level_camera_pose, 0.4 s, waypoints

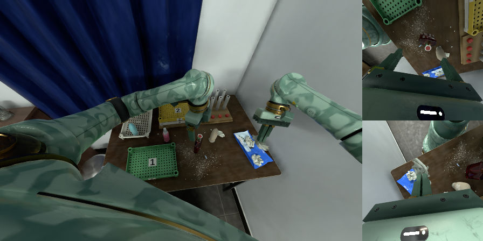R 330 440 242, -12 89 -45, -99 -7 12, 2. L 70 422 280, 11 99 -7, 49 1 87, 99. Base. Head 24 53. Camera 637, 0 79 61, 100 0 0
R583610311488589455401493512002 L518605320511599493549501587099 B500500500 E500500

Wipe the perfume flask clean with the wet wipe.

R582610311 L522619321512599493549500587099
